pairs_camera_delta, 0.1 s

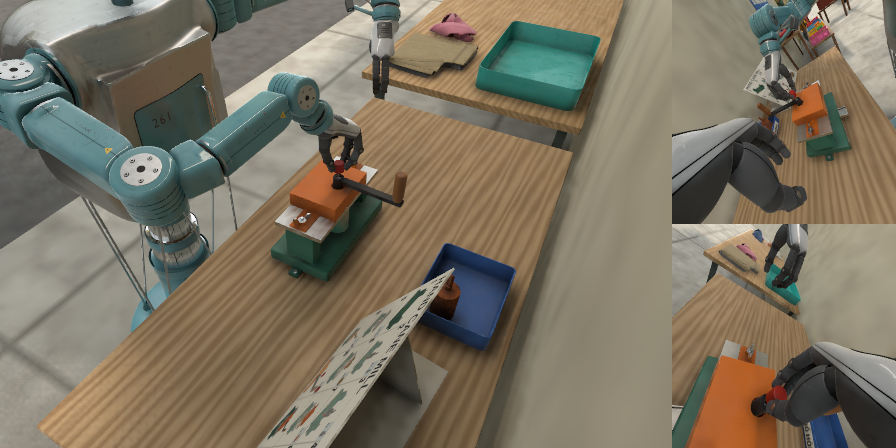R 7 -126 981, -1 72 70, 86 -35 38, 14, tips 16 30 125, 24 60 126, 6 59 125. L 100 -339 1131, -2 73 69, -2 -69 73, 44, tips 16 -17 124, 21 -76 126, 4 -76 125. Base. Camera 797, 1 -72 -69

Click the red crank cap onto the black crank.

R: position x=+0 y=+2 z=+4 grip=-14 thumb thumb_x=+2 thumb_y=+22 thumb_z=-8 index index_x=-3 index_y=-14 index_z=-5 middle middle_x=+0 middle_y=-9 middle_z=-4 | L: grip=+1 thumb thumb_x=+0 thumb_y=+0 thumb_z=+0 index index_x=-1 index_y=+0 index_z=-1 middle middle_x=+0 middle_y=+0 middle_z=+0 | base forward=+0 left=+0 turn_left=+0.0
